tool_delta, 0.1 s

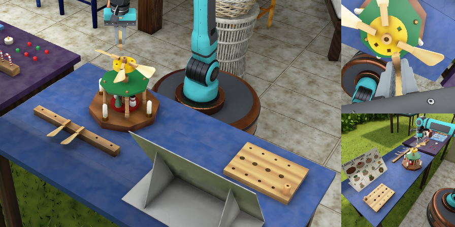R -142 932 1597, -1 100 2, -100 -1 -9, 11. Camera 1230, 3 62 78, 100 -5 0

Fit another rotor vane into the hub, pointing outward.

R498478526501499517489
